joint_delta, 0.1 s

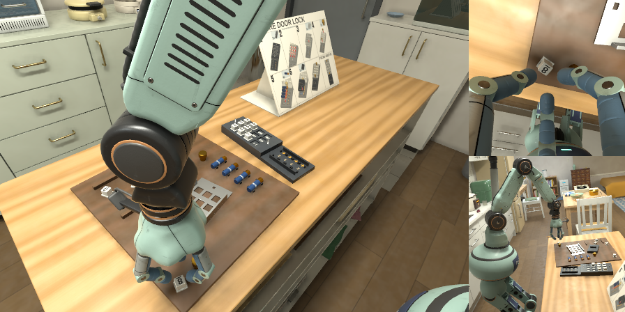R joints -28 24 121 -10 28 139, 346 197 65, 1 -1 -100, -20 -98 1, 27, tips 0 -22 146, 19 11 146, -19 11 146. Torso joints 262. Base. Camera 148 299 467, 52 -57 -63, -72 -70 4

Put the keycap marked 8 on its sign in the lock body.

R501511499510489485499t500500500i500500500m500500500
